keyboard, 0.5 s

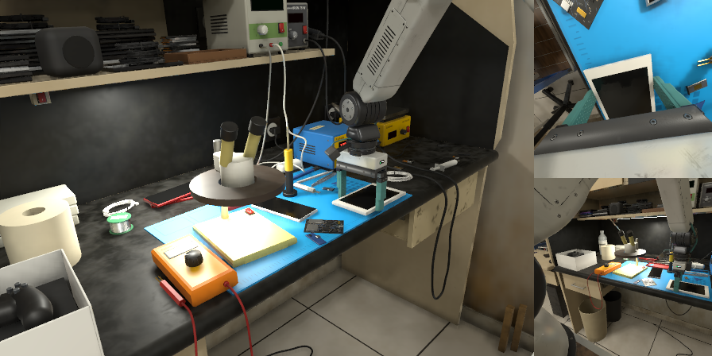R 205 399 884, 0 100 -1, -66 1 76, 100. Camera 420, -2 35 94, 100 5 0

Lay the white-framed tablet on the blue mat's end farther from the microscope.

> a1 f4 z10
